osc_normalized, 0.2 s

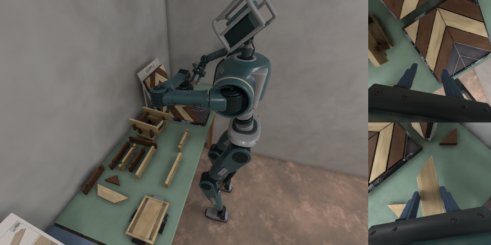R 418 -506 91, 32 40 -86, 87 -48 10, 47. L 357 -70 172, 5 -15 -99, -69 -72 7, 55. Base. Camera 15 889 837, 26 -72 -64, -94 -33 -2

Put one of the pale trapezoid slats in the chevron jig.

[0.000, 0.000, 0.000, 0.000, 0.000, 0.000, 0.29, 0.000, 0.000, 0.000, 0.000, 0.000, 0.000, -0.01, -0.013, 0.097, -0.017]
